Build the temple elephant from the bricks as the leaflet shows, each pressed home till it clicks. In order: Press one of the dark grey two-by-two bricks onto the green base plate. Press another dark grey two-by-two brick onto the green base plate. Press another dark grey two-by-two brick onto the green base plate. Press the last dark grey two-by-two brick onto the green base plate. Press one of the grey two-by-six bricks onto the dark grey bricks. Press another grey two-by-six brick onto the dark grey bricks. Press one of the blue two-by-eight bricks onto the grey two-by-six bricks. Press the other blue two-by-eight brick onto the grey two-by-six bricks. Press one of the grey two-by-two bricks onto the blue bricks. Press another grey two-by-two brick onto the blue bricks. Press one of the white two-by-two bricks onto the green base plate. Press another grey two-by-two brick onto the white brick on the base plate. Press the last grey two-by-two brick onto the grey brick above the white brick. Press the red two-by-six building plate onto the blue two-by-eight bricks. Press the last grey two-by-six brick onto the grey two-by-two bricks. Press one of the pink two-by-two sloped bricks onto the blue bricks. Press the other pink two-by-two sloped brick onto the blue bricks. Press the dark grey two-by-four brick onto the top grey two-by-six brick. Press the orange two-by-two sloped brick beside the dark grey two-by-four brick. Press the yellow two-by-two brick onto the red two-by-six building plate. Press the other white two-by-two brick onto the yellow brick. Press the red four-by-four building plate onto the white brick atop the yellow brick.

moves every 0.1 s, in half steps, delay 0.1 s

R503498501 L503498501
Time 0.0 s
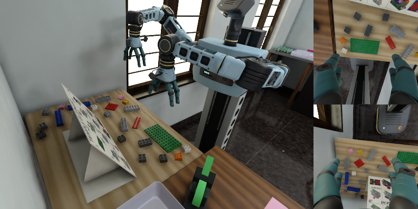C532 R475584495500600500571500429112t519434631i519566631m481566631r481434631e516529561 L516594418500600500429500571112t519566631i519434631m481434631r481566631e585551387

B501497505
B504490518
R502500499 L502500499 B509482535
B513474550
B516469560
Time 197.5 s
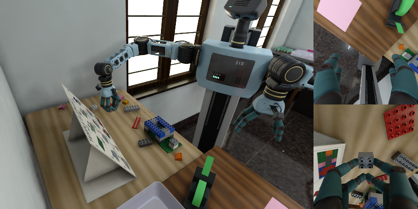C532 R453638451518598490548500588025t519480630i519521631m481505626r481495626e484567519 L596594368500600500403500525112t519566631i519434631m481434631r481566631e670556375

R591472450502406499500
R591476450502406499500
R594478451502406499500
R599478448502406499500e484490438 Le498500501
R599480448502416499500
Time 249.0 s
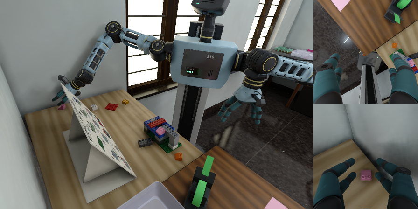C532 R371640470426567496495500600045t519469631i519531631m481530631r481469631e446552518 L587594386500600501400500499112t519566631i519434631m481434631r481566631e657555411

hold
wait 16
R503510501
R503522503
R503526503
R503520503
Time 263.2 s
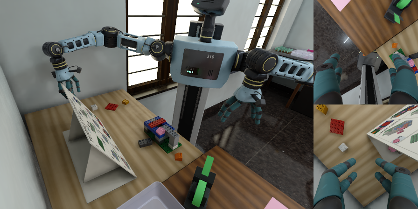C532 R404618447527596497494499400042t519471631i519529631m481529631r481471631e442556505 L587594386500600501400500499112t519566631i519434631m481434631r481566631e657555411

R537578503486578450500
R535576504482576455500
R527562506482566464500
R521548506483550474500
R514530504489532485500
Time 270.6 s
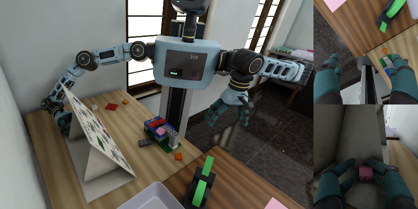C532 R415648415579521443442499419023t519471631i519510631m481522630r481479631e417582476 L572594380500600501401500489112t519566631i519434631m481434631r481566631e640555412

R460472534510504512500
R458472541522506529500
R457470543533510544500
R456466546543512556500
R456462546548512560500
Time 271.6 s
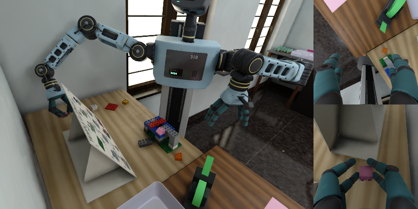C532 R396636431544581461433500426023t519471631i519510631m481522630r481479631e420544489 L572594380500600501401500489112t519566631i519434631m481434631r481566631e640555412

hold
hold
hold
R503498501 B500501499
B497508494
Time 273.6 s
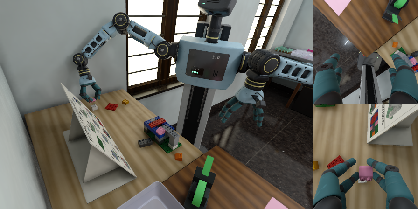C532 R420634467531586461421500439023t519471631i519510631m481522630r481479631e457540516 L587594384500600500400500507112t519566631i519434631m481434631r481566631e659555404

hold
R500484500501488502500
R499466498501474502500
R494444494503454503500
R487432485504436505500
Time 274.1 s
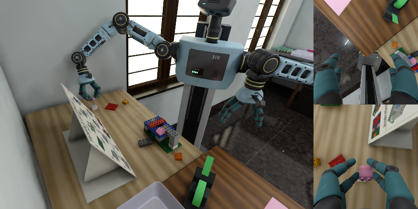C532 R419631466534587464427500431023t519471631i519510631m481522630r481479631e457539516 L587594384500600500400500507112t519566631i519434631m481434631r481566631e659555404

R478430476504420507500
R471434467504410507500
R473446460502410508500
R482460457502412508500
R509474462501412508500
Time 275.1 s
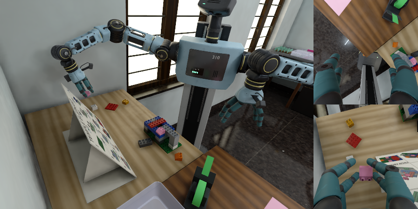C532 R422615453533592519549501413023t519471631i519510631m481522630r481479631e451547500 L587594384500600500400500507112t519566631i519434631m481434631r481566631e659555404

R560500483493406504500
R560500483493408504500
R558500486492408502500
R559500488490408503500e502494514
R557502488490406501500
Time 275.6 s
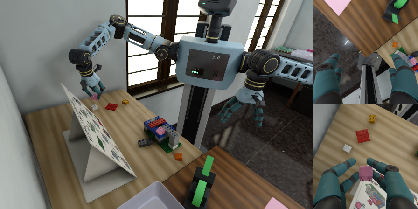C532 R434615449510595531594500467023t519471631i519510631m481522630r481479631e453542501 L587594384500600501400500507112t519566631i519434631m481434631r481566631e659555404

R557502488491406499500
R555502489491406499500
R554502491491408497500
R554502491492408496500
R552502492492408494500
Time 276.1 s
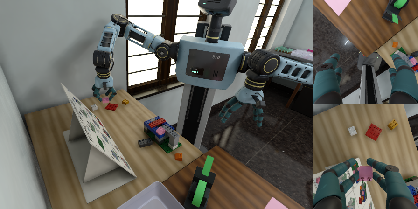C532 R445616445490597524592500538023t519471631i519510631m481522630r481479631e453541505 L587594384500600501400500507112t519566631i519434631m481434631r481566631e659555404

R552504492494406494500
R552504492494406494500
R553504494496406493500
R550502493495406491500
R550502493497406490500
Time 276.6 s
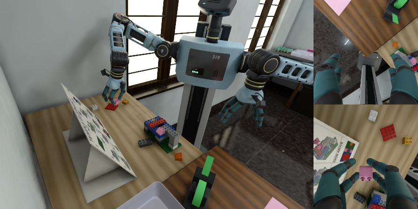C532 R456617443482598509544500590023t519471631i519510631m481522630r481479631e455540510 L587594384500600501400500507112t519566631i519434631m481434631r481566631e659555404

R550504493499406490500
R550504493499406490500
R549504491501406491500
R549504491501406491500
R549504491503406491500
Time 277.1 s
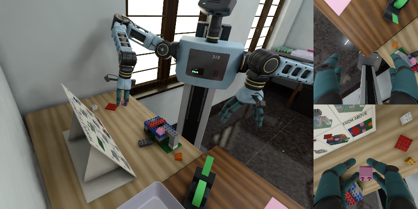C532 R467618440487599497473500596023t519471631i519510631m481522630r481479631e455541513 L587594384500600501400500507112t519566631i519434631m481434631r481566631e659555404

R550504493504406492500
R550504493504406492500
R550506493506406494500
R549506491507408496500
R543504491507420496500
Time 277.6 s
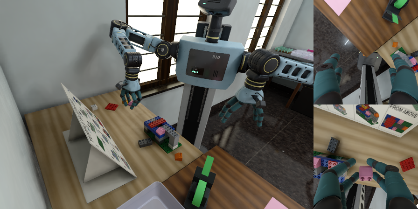C532 R478619438496600495416500555023t519471631i519510631m481522630r481479631e452548510 L587594384500600500400500507112t519566631i519434631m481434631r481566631e659555404

R532502494505438496500
R526502496504448499500e496636474
R529504497504448499500
R541504496506434500500
R550504493507420502500e512576438
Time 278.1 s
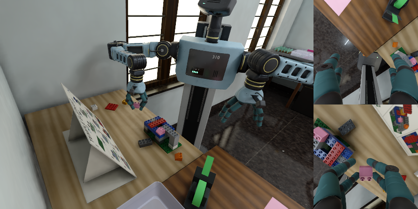C532 R485620436500600498400501509023t519471631i519510631m481522630r481479631e449574504 L587594384500600500400500507112t519566631i519434631m481434631r481566631e659555404

R555504489507410502500e509544430
R557506488508406504500e505514429
R557506488508406504500e508504426
R558506490508406504500e512500425
R560506489506406505500e512494427
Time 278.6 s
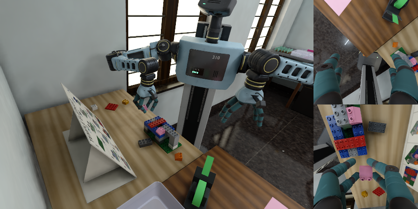C532 R497622433497600503417500444023t519471631i519510631m481522630r481479631e451584490 L587594384500600500400500507112t519566631i519434631m481434631r481566631e659555404

R562506489506406506500e513482422
R563508488504406507500e519478421
R566508490504406507500e521476422
R570508488502406508500e527474420
R572510488501406508500e533476420
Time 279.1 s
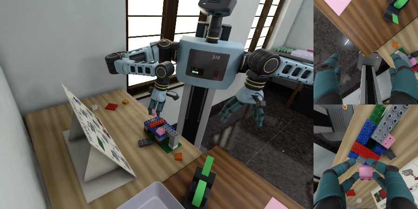C532 R511624430489599503476500403023t519471631i519510631m481522630r481479631e454581473 L587594384500600500400500507112t519566631i519434631m481434631r481566631e659555404

R575512487499406509500e538474421
R578514488498406507500e545482425
R580516487498412507500e549496430
R574520489497422505500
R556528491497442503500
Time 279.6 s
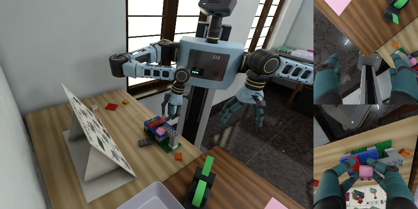C532 R527627426484598492545500411023t519471631i519510631m481522630r481479631e463577455 L587594384500600501400500507112t519566631i519434631m481434631r481566631e659555404

R534534495498462501500
R515534500
R505528503
R501518502
hold
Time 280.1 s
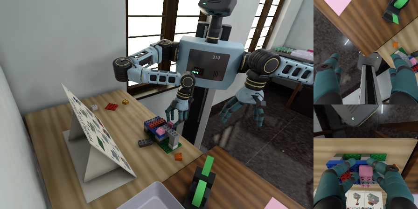C532 R533634425485598488563500423023t519471631i519510631m481522630r481479631e468580450 L587594384500600501400500507112t519566631i519434631m481434631r481566631e659555404

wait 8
R499500503
hold
hold
hold
hold
hold
hold
R495500497502500499500
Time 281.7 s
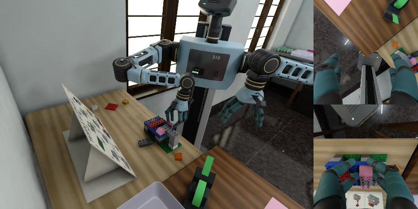C532 R533635425485598488563500423023t519471631i519510631m481522630r481479631e468580450 L587594384500600501400500507112t519566631i519434631m481434631r481566631e659555404

R492500496503500497500
R492500496
R495500497
hold
hold
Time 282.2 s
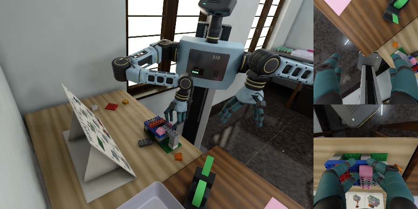C532 R532635424486598489563500423023t519471631i519510631m481522630r481479631e466580451 L587594384500600501400500507112t519566631i519434631m481434631r481566631e659555404

hold
R499502503
R499504503
R501506502
hold
hold
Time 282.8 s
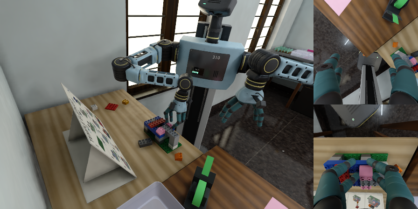C532 R532635424486598489563500423023t519471631i519510631m481522630r481479631e466580452 L587594384500600501400500507112t519566631i519434631m481434631r481566631e659555404

hold
R501504502
R501506502
R499508503
R499510503
R501510502
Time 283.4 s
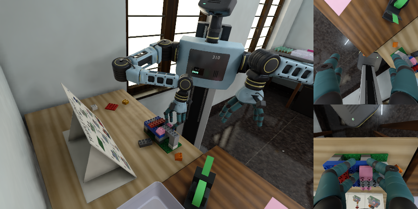C532 R532636424486598489563500422023t519471631i519510631m481522630r481479631e466580451 L587594384500600500400500507112t519566631i519434631m481434631r481566631e659555404

hold
hold
hold
R501508502504500499500
R500510500
R500510500
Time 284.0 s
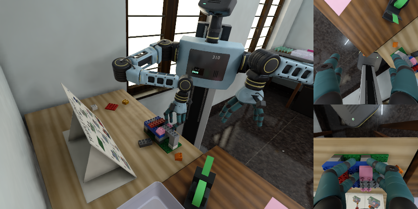C532 R532637424486598489563500422023t519471631i519510631m481522630r481479631e467581451 L587594384500600501400500507112t519566631i519434631m481434631r481566631e659555404

hold
Rr500511497
hold
R499508503
Rm500490498r500508498
R499502503m500497499r500503499
R500498500500500500500t500499500i500501500m500501500r500499500
Rt500496500i500504500m500503500r500497500
Rt500494500i500506500m500505500r500495500
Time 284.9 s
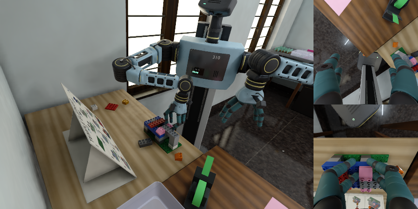C532 R532637423486599490563501422023t519471631i519510631m481522630r481477630e467581451 L587594384500600501400500507112t519566631i519434631m481434631r481566631e659555404

Rt500498500i500517500m500507500r500493500
Rt500502500i500518500m500506501r500494501
hold
R499496503
R499482503500502500500
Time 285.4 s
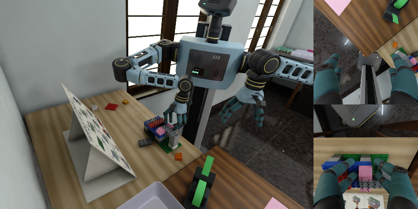C532 R532637423486598490563501422041t519468631i519526631m481529631r481471631e467581451 L587594384500600501400500507112t519566631i519434631m481434631r481566631e659555404

R499468503500506500500m500501500
R495456497500526500500
R487450493501546497500
R477452486501568497500e490468501
R467456483501580497500e485466507
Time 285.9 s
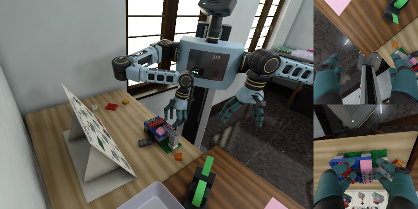C532 R531630423485599492552501415045t519469631i519530631m481530631r481469631e466578451 L587594384500600501400500507112t519566631i519434631m481434631r481566631e659555404

R462464480501588496500e487470511
R460470479501590496500e486486515
R459476477499592496500e485492517
R460480479499592496500
R460484481497592497500
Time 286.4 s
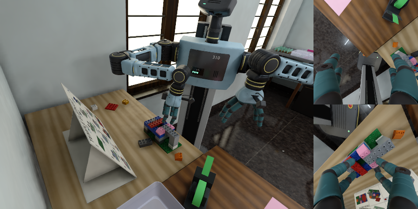C532 R523622419487599502489501401045t519469631i519530631m481531631r481469631e463573453 L587594384500600501400500507112t519566631i519434631m481434631r481566631e659555404

R462486480497592497500
R462488480497592497500
R462490480497590497500
R460492481495590497500
R460496481495592497500
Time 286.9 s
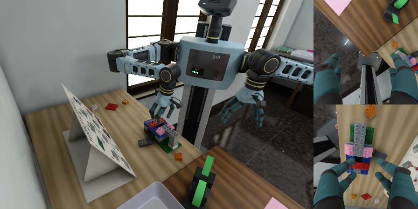C532 R515619414493599508432501427045t519469631i519530631m481531631r481469631e460573458 L587594384500600501400500507112t519566631i519434631m481434631r481566631e659555404

R463502482496592499500
R463510482494592500500
R465516484494590502500
R468522485494590502500
R473530488494592502500
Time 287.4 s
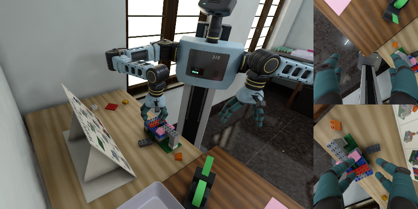C532 R506620410500600506400500495045t519469631i519530631m481531631r481469631e456573464 L587594384500600501400500507112t519566631i519434631m481434631r481566631e659555404

R475538489494592502500
R481544491494592502500e494508514
R485550492495592504500
R490554495495590504500
R493558498497584503500
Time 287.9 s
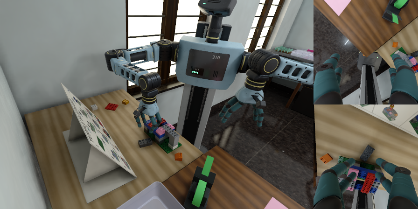C532 R501629407502600502421500561045t519469631i519530631m481531631r481469631e455576468 L587594384500600501400500507112t519566631i519434631m481434631r481566631e659555404

R496556501497570503500
R498550501499552503500
R501540502499530503500
R501530502
R501518502
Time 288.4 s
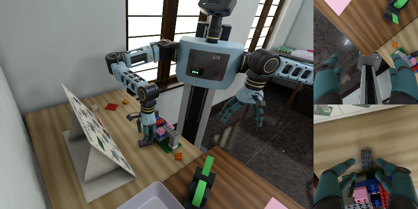C532 R499640406500600500457500590045t519469631i519530631m481531631r481469631e455580468 L587594384500600501400500507112t519566631i519434631m481434631r481566631e659555404

hold
hold
hold
hold
R501510502t500502500i500496499m500496499r500504499
R501524504499500498500t500508499i500487497m500487497r500513497
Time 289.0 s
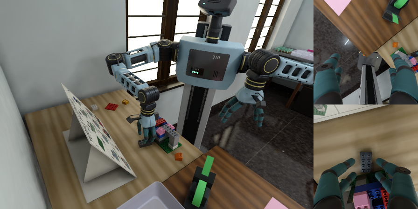C532 R499643406499600500460500592045t519469631i519530631m481530631r481469631e456581468 L587594384500600501400500507112t519566631i519434631m481434631r481566631e659555404

R501534504t500503500i500495499m500495499r500506499
R501536502t500500501i500502501m500502501r500498501
R501528502
R501520502
R501510502
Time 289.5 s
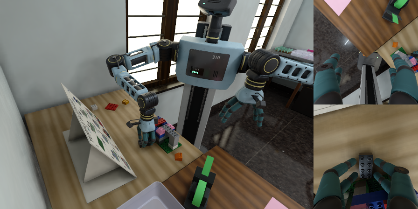C532 R499650407500600500460500592039t519472631i519527631m481527631r481473631e456583469 L587594384500600501400500507112t519566631i519434631m481434631r481566631e659555404

Ri500501500r500499500
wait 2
Rt500507500i500494500m500494500r500506500
Rt500503499i500496499m500496499r500504499
Rt500511497i500483496m500483496r500517496
Rt500506500i500495500m500495500r500505500
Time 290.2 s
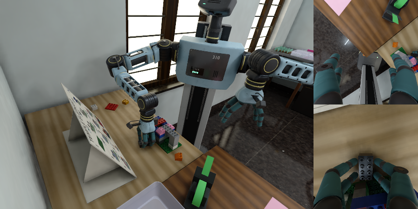C532 R499651407500600500460500592035t519475632i519526631m481526631r481474631e456584469 L587594384500600501400500507112t519566631i519434631m481434631r481566631e659555404

Rt499500500i500500501m500500501r500500501
Rt500509497i500486495m500486495r500514495
Rt500518492i500471487m500471487r500529487
Rt500524489i500464480m500464480r500536480
Ri500465481m500465481r500535481
